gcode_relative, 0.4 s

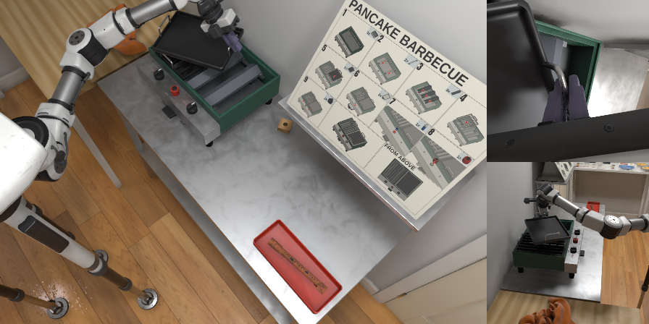R 891 -165 231, 15 -54 -83, 19 -80 56, 5. Base. Camera 158 -706 1133, 39 27 -88, 58 -82 0

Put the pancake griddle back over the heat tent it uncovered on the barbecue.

G91 G1 X16.5 Y-22.5 Z1.0 A-0.1 B-0.4 C19.2 S0.1
